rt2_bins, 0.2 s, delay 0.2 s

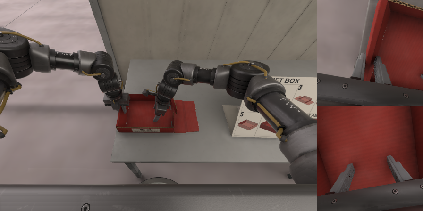R 510 14 817, 0 27 -96, 100 0 0, 71. L 509 190 847, 1 -2 -100, -1 -100 2, 19. Base. Head 0 55. Camera 121 -1 1445, 58 0 -82, 0 -100 0

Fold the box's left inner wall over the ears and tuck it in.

0 128 128 128 128 128 128 88 128 128 128 128 128 128 233 128 128 128 128 128
